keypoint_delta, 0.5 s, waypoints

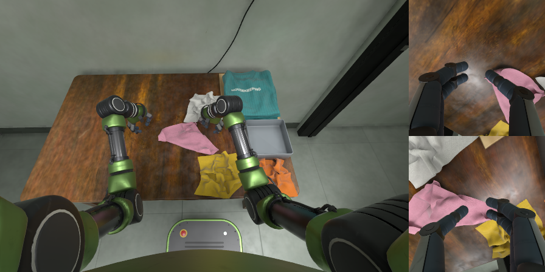R 32 749 473, 4 100 9, 92 0 -39, 30, tips 0 -24 146, 12 24 147, -12 23 147. L -293 747 480, -8 99 9, 76 1 65, 29, tips 0 23 146, 12 -23 147, -12 -22 147. Base. Head 0 60. Camera 859, 0 87 50, 100 0 0

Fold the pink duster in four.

R507552456501502494489500459t500500500i500500500m500500500 L668526543510501490511500475t500500500i500500500m500500500 B500500500 E501500
